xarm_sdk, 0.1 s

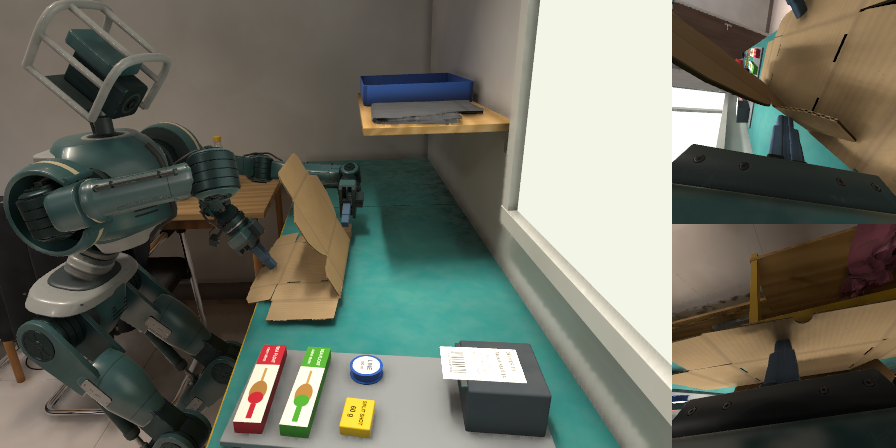R 353 82 19, 59 7 -81, -12 99 0, 0. L 521 251 72, 4 -92 -39, -4 38 -92, 0. Base. Camera 707 -949 539, -16 92 -36, 99 16 -4
right.set_servo_cartesian([352.7, 81.8, 19.4, -179.8, 36.1, -173.1])
right.set_gripper_position(0)
left.set_servo_cartesian([521.2, 250.7, 71.8, -112.7, -1.5, -177.1])
left.set_gripper_position(0)
base.move(0.0, 0.0, 0.0)

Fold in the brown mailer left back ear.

right.set_servo_cartesian([355.6, 82.1, 9.3, -179.9, 35.3, -173.2])
left.set_servo_cartesian([500.8, 243.2, 61.1, -119.8, -2.2, -176.4])
base.move(0.0, -0.1, 0.0)
